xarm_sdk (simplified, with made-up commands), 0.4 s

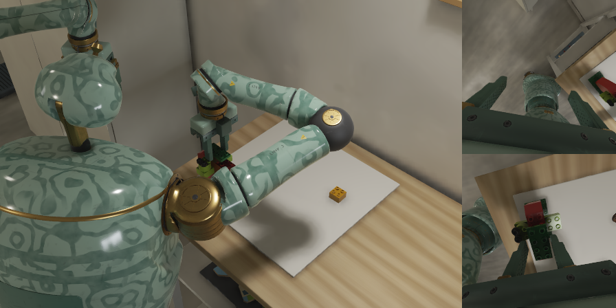R 420 -188 921, 0 0 -100, 84 -54 0, 41. L 467 134 1037, 0 0 -100, 0 -100 0, 110. Base. Camera -535 -511 1822, 71 21 -67, 25 -97 -4
right.set_servo_cartesian([420.0, -188.4, 920.6, 179.9, 0.1, 57.4])
right.set_gripper_position(314)
left.set_servo_cartesian([467.1, 134.2, 1036.9, 180.0, 0.0, 0.1])
left.set_gripper_position(850)
base.move(0.0, 0.0, 0.0)

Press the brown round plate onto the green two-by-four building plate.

right.set_servo_cartesian([445.9, -213.1, 947.7, 180.0, 0.1, 60.8])
right.set_gripper_position(306)
left.set_servo_cartesian([467.4, 134.2, 1036.4, 180.0, 0.0, 0.1])
base.move(0.0, -0.1, 0.0)
